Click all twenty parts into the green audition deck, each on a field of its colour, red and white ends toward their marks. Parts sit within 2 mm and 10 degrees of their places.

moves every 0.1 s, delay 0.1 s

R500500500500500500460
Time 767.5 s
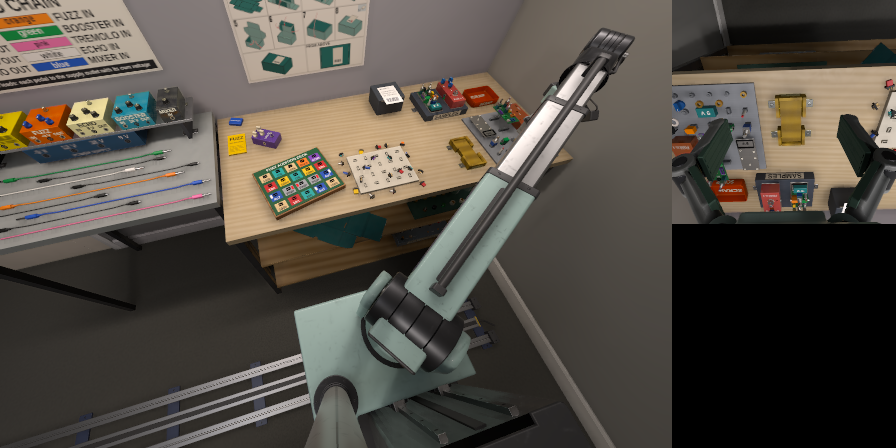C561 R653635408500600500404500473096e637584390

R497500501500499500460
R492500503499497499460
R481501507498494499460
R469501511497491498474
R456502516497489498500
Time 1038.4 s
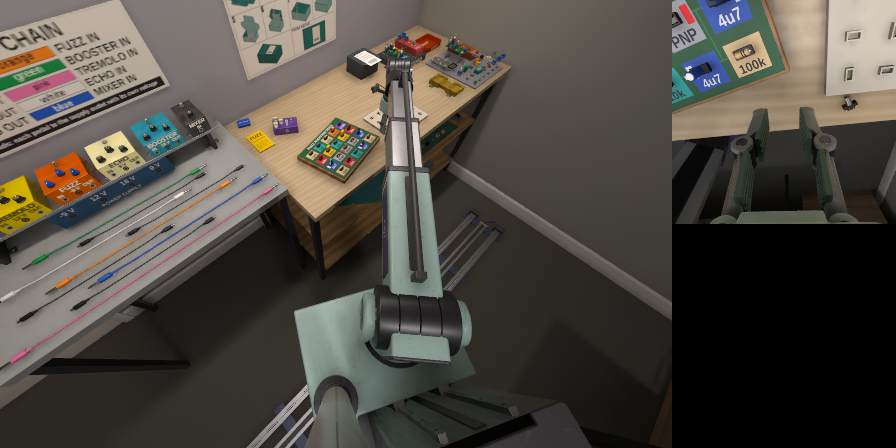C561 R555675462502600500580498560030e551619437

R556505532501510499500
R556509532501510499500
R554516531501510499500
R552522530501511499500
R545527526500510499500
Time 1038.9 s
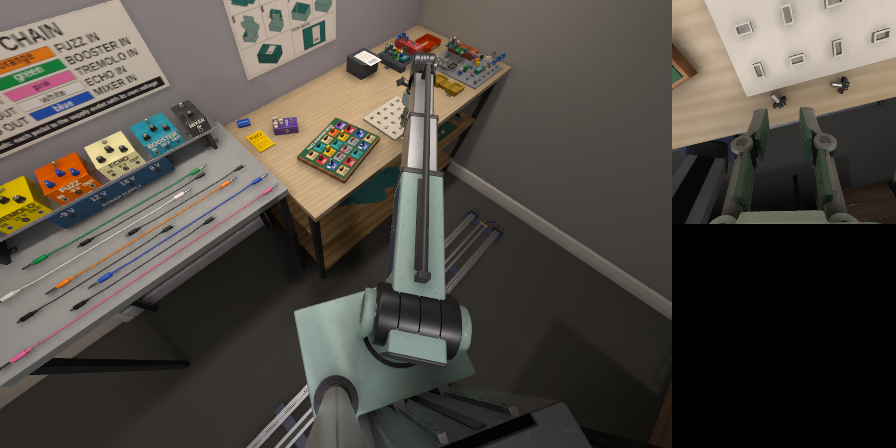C561 R578680476503600501588497547030e571623451

R538528522500510499500
R527523516501508499500
R518517510501506500500
hold
R504504502500502500500
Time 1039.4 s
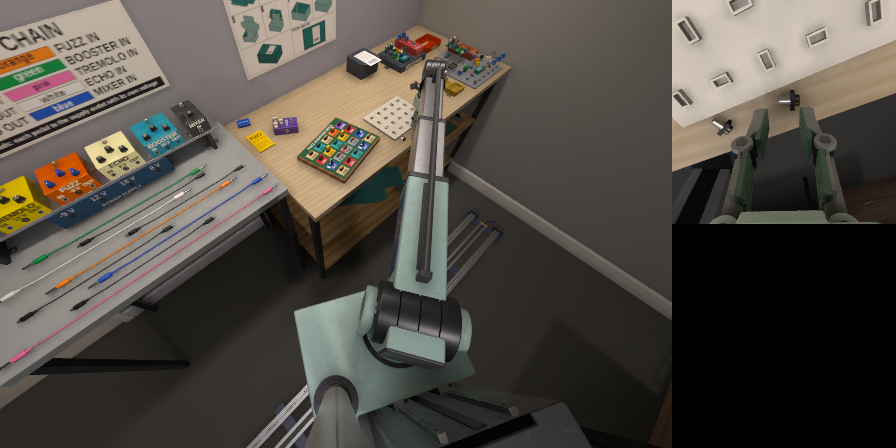C561 R590689482503600501593496537030e582631457

hold
hold
hold
R501507500
R502514501500499500500
R502518501
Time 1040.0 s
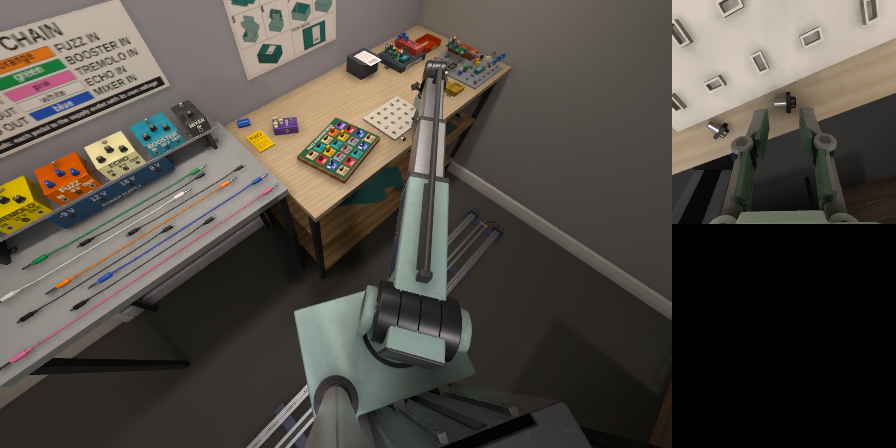C561 R590690483504600501593496536030e582633458

R501516501
R500510500
hold
hold
R500500500500500500470
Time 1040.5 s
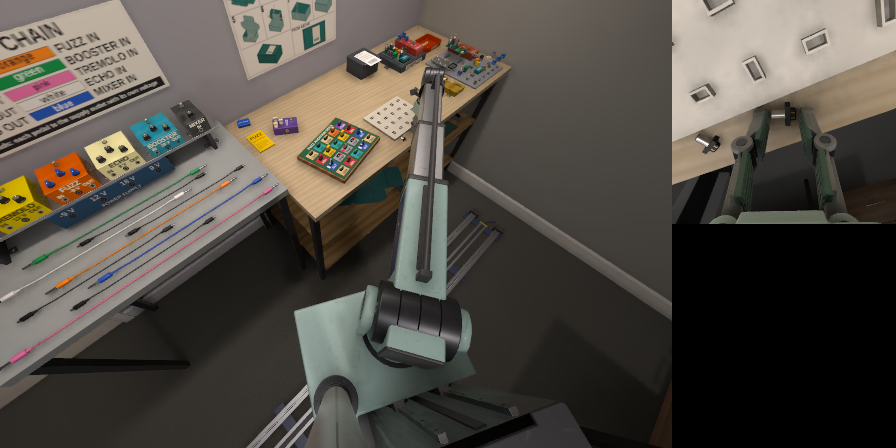C561 R590695483504600501593496537030e582636458

hold
hold
hold
hold
hold
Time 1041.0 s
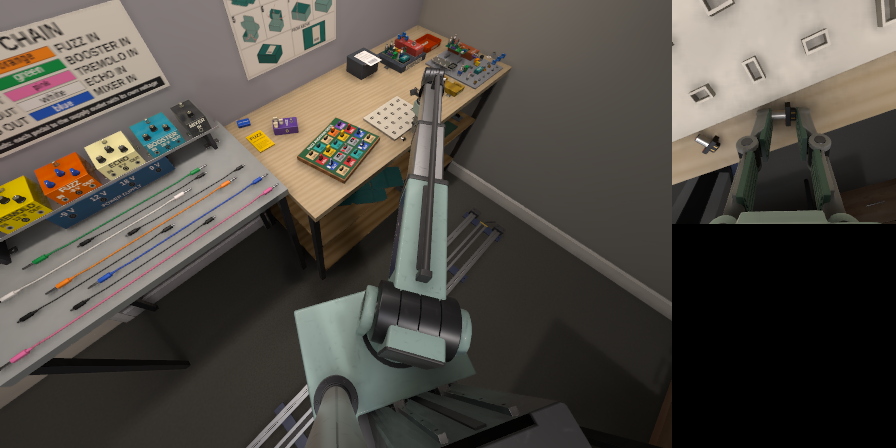C561 R590695483504600501593496537023e582636458

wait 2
R500496500
R500491500
R501485501500496500500
R503483503500492500500
R508486507500486500500
R513491512500482500500
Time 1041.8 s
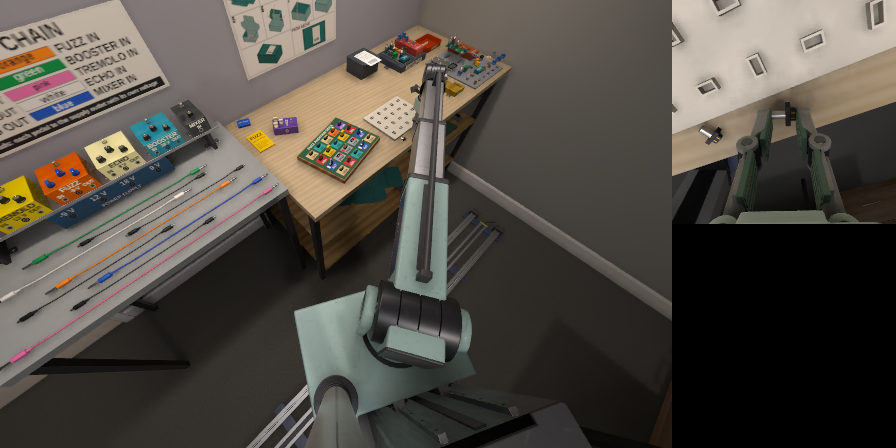C561 R591690483504600501591496542023e583632459

R519496518500479500500
R523499522500478500500
R525500524500478500500
R527500525501478500500
R527500525501478499500
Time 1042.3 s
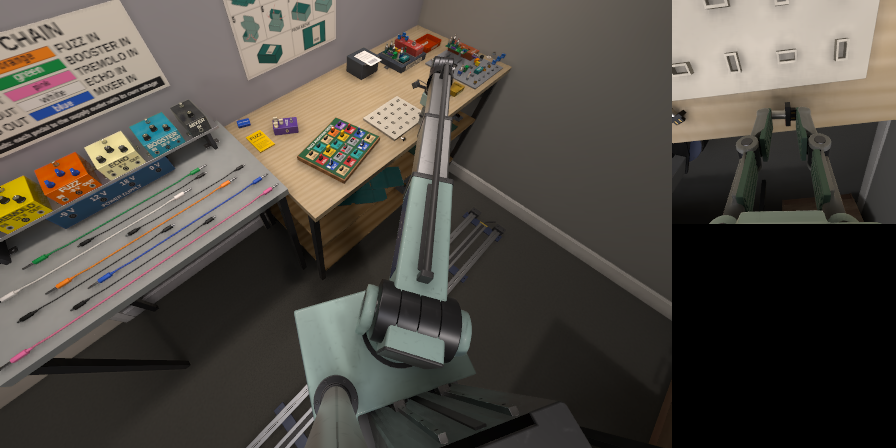C561 R600689491503600502573496568023e592631467

R527500525501478499500
R526500525500477499500
R527500525500478500500
R527501524500478500500
R525502523500478500500
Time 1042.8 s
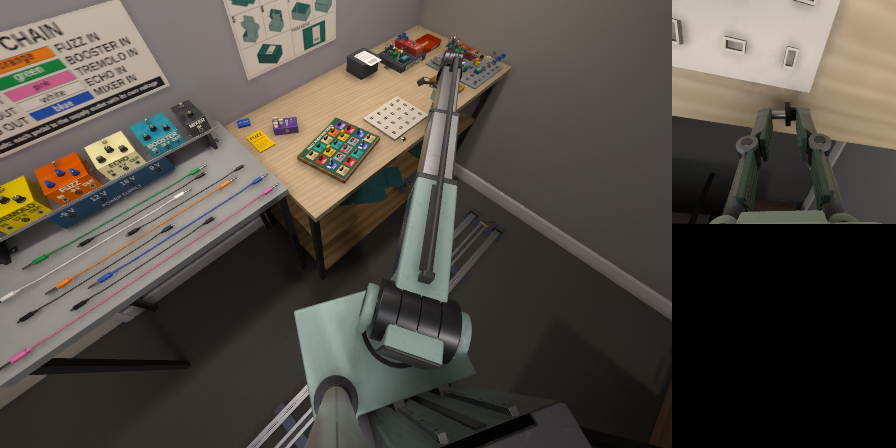C561 R611689502502600504548496588023e603631477

R521505520500478500500
R517507517500478500500
R513508512500482500500
R509506508500487499500
R505504504500492499500
